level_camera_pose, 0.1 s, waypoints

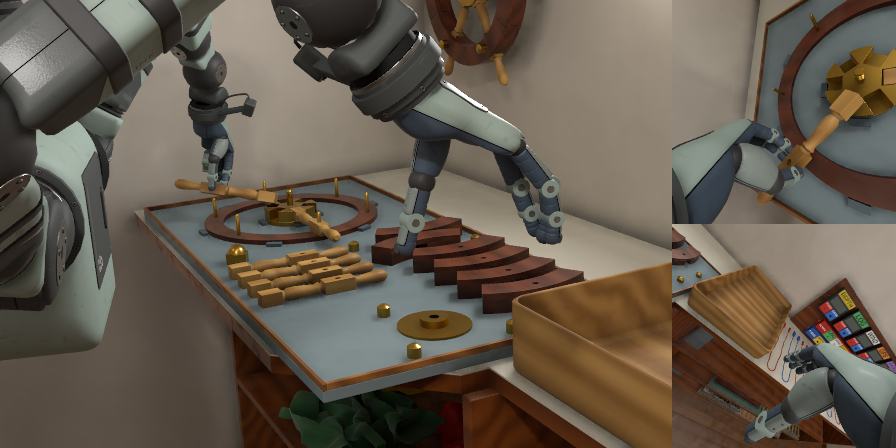R 85 198 659, 0 100 1, 98 0 20, 81, tips 13 -10 103, 18 89 104, 3 90 105, -11 90 102. L -229 363 1588, -20 93 -32, -17 -35 -92, 13, tips 13 -26 104, 20 -52 105, 5 -51 105, -8 -35 47. Base. Camera 438, -2 27 96, 100 7 0
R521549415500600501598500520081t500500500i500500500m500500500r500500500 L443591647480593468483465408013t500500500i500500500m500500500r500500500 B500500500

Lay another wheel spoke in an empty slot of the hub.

L443591647480593468483465408001t502484495i499508498m500508497r500501501
